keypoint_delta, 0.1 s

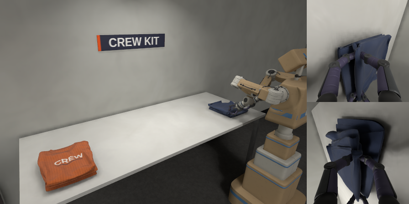R 901 776 1779, -41 72 56, 37 69 -63, 3, tips 0 -15 145, 0 5 145. L 742 775 1674, -35 73 59, -43 -68 59, 3, tips 0 11 145, 0 -9 144. Base. Camera 1633, 0 37 93, 100 -1 0

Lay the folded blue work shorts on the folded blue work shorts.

R510511487497490507493486514t500525487i500464474 L510512488496490506491486513t500475485i500533479 B500500500
